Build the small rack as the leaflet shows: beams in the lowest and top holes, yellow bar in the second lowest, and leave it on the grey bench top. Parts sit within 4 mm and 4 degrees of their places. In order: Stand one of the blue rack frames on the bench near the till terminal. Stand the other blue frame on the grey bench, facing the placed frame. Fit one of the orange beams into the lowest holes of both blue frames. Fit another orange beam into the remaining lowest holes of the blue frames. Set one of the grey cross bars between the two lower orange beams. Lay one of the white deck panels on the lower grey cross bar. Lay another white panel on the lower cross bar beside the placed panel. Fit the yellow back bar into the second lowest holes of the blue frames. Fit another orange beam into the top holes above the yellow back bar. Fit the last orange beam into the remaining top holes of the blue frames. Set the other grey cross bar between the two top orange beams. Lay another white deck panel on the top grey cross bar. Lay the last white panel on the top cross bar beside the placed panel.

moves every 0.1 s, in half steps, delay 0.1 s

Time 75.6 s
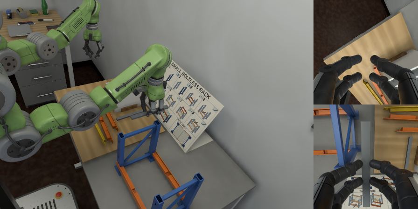C541 R516655410500600501447499585011t519488646i518514646m482514646r482487646e459619364 L432662521500600500600500498014t518515647i518485647m482486647r482515646e394624459

R524510388
R521540394
R516560403498498500500e482524456 Le501502502
R513580417
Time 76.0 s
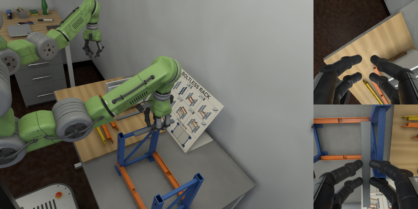C541 R521656387500600501446499584011t519488646i518514646m482514646r482487646e457620353 L432661521500600500600500498014t518515647i518485647m482486647r482515646e394624459

R510590426
R508596436
R506598444
R504596453
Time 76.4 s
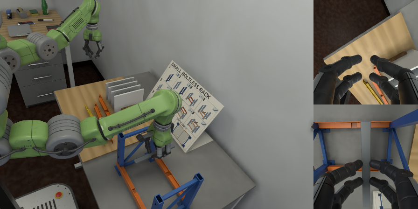C541 R523675372500600500446499584011t519488646i518514646m482514646r482487646e453629345 L432661521500600500600500498014t518515647i518485647m482486647r482515646e394624459

R502588461
R501574473
R498562483
R498544491
